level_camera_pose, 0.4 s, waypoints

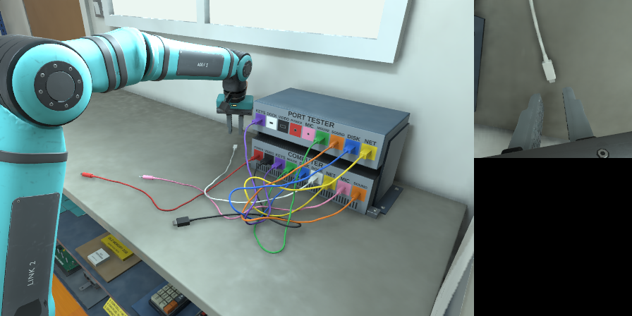R 0 400 971, 2 98 21, -99 0 13, 23. Base. Camera 465, 1 46 89, 100 -1 0
R500600493502598521401500513023 B500500500

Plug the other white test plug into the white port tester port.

R500613490502598520401500512023
